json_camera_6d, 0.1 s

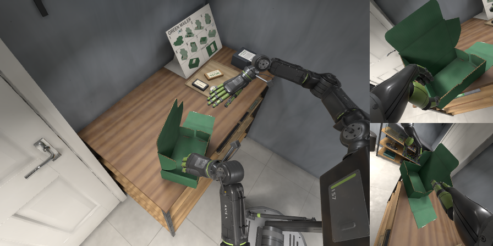R 201 -92 964, -16 63 76, -88 26 -40, 29, tips 56 104 74, 27 143 97, 4 153 102, -17 145 98, -39 123 85. L 49 171 817, 0 43 90, 87 45 -21, 45, tips 15 -17 124, 21 -77 125, 4 -77 125, -13 -77 122, -28 -79 110. Base. Camera 1770, 0 -58 -82
{"right": {"position": [0.201, -0.092, 0.964], "rotation": [0.446, 0.734, -0.512, -0.880, 0.257, -0.399], "gripper": 0.029, "thumb": [0.056, 0.104, 0.074], "index": [0.027, 0.143, 0.097], "middle": [0.004, 0.153, 0.102], "ring": [-0.017, 0.145, 0.098], "little": [-0.039, 0.123, 0.085]}, "left": {"position": [0.049, 0.171, 0.817], "rotation": [0.495, -0.785, 0.374, 0.869, 0.448, -0.211], "gripper": 0.045, "thumb": [0.015, -0.017, 0.124], "index": [0.021, -0.077, 0.125], "middle": [0.004, -0.077, 0.125], "ring": [-0.013, -0.077, 0.122], "little": [-0.028, -0.079, 0.110]}, "base": [0.000, 0.000, 0.000]}

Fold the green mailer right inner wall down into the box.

{"right": {"position": [0.201, -0.092, 0.965], "rotation": [0.446, 0.734, -0.512, -0.880, 0.256, -0.399], "gripper": 0.029, "thumb": [0.056, 0.104, 0.075], "index": [0.027, 0.144, 0.096], "middle": [0.004, 0.153, 0.102], "ring": [-0.017, 0.145, 0.097], "little": [-0.039, 0.122, 0.086]}, "left": {"position": [0.065, 0.139, 0.840], "rotation": [0.544, -0.680, 0.492, 0.838, 0.476, -0.268], "gripper": 0.045, "thumb": [0.015, -0.017, 0.124], "index": [0.021, -0.077, 0.125], "middle": [0.004, -0.077, 0.125], "ring": [-0.013, -0.077, 0.122], "little": [-0.028, -0.079, 0.110]}, "base": [0.000, 0.000, 0.000]}
